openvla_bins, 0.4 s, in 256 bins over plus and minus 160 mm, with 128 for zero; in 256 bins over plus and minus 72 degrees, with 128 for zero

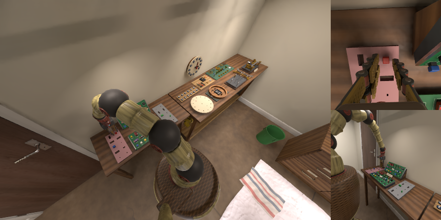R -451 189 975, -1 59 81, 78 -50 37, 28. Base. Camera 958, 1 -59 -81

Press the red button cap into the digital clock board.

128 136 137 128 128 128 54 128 128 128
